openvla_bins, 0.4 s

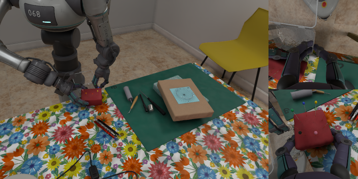R -169 26 658, 77 47 43, 4 64 -77, 59, tips 0 -35 96, 8 35 98, -8 35 96. L -137 -8 729, -28 75 59, 82 -13 55, 0, tips 0 4 96, 8 -4 96, -8 -4 97. Camera 471, 7 -76 -64

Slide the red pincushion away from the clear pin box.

130 130 125 128 125 126 136 128 128 128 128 128 128 128 128 128 128 128 128 128 128 128 0 128 128 128 128 128 128 128 128 128
